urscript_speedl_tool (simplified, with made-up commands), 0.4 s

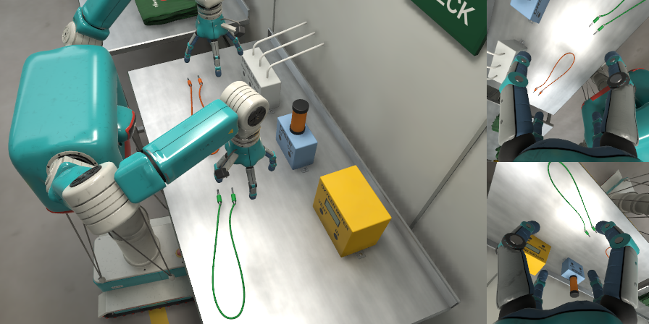R -3 722 505, 1 100 1, -25 -1 97, 106, tips 0 -60 123, 60 0 124, 0 60 124, -60 0 124. L -87 682 866, 0 100 0, 20 0 -98, 126, tips 0 73 123, 73 0 123, 0 -73 123, -73 0 123. Base. Camera 1107, -1 80 59, 100 1 0

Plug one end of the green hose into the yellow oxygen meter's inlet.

right: speedl(in_tool([0.003, 0.112, 0.213, -0.12, -0.09, -0.54]), a=5)
right: rq_move(91)
right: set_thumb([0.000, 0.016, 0.002])
right: set_index([-0.033, 0.000, 0.001])
right: set_middle([0.000, -0.033, 0.001])
right: set_ring([0.033, 0.000, 0.001])
left: speedl(in_tool([0.000, -0.002, 0.001, 0.00, 0.00, 0.00]), a=5)
left: rq_move(0)
left: set_thumb([0.000, 0.000, 0.000])
left: set_index([0.000, 0.000, 0.000])
left: set_middle([0.000, 0.000, 0.000])
left: set_ring([0.000, 0.000, 0.000])
set_base([0.002, 0.000, 0.000])
